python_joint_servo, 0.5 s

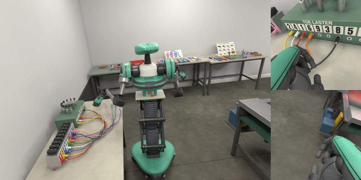R joints 3 15 15 131 -15 -114 79, 376 -407 1034, 32 9 -94, -6 -99 -12, 7, tips 18 31 106, 18 63 108, 6 43 74, -10 40 66, -22 39 60. L joints -41 10 47 125 -3 -90 113, 100 596 905, 26 23 -94, 74 -67 4, 8, tips 18 -31 106, 18 -63 108, 7 -44 74, -10 -40 66, -21 -39 59. Torso joints 372. Base. Camera -1492 62 1766, 91 5 -40, 1 -100 -9
right.servo_j([0.049, 0.255, 0.257, 2.282, -0.262, -1.994, 1.378])
right.gripper.move(0.007)
right.move_thumb(0.018, 0.031, 0.106)
right.move_index(0.018, 0.063, 0.108)
right.move_middle(0.006, 0.043, 0.074)
right.move_ring(-0.010, 0.040, 0.066)
right.move_little(-0.022, 0.039, 0.060)
left.servo_j([-0.724, 0.181, 0.819, 2.179, -0.045, -1.577, 1.973])
left.gripper.move(0.008)
left.move_thumb(0.018, -0.031, 0.106)
left.move_index(0.018, -0.063, 0.108)
left.move_middle(0.007, -0.044, 0.074)
left.move_ring(-0.010, -0.040, 0.066)
left.move_little(-0.021, -0.039, 0.059)
torso.move(0.372)
base.move(0.000, 0.000, 0.000)

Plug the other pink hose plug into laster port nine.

right.servo_j([0.048, 0.255, 0.257, 2.281, -0.262, -1.993, 1.378])
right.move_thumb(0.018, 0.031, 0.107)
right.move_ring(-0.010, 0.040, 0.065)
right.move_little(-0.021, 0.039, 0.060)
left.servo_j([-0.800, 0.226, 0.513, 2.213, -0.177, -1.306, 1.875])
left.move_index(0.017, -0.063, 0.108)
left.move_ring(-0.010, -0.041, 0.066)
